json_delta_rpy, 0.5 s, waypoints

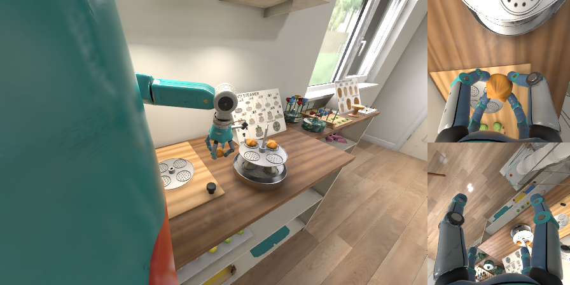R 412 -73 550, 0 0 -100, 0 100 0, 126, tips 0 -73 123, 72 0 123, 0 72 123, -72 0 123. L 359 454 153, 3 17 -98, 56 -82 -13, 44, tips 0 29 123, 28 0 123, 0 -29 123, -30 0 123. Base. Head 60 32. Camera 121 78 471, 42 74 -53, 87 -50 0

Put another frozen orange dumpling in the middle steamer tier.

{"right": {"position": {"x": 0.0, "y": -0.1, "z": 0.1}, "rotation": {"roll": 0.0, "pitch": 0.1, "yaw": 0.0}}, "left": {"position": {"x": 89.0, "y": -56.2, "z": 30.4}, "rotation": {"roll": 0.2, "pitch": -0.6, "yaw": 0.5}, "grip": 0.23, "thumb": {"thumb_x": 0.0, "thumb_y": -1.9, "thumb_z": -0.5}, "index": {"index_x": -3.5, "index_y": 0.0, "index_z": -0.5}, "middle": {"middle_x": 0.0, "middle_y": 3.0, "middle_z": -0.8}, "ring": {"ring_x": 2.8, "ring_y": 0.0, "ring_z": -0.6}}, "head": {"pan": -0.1, "tilt": 0.0}}
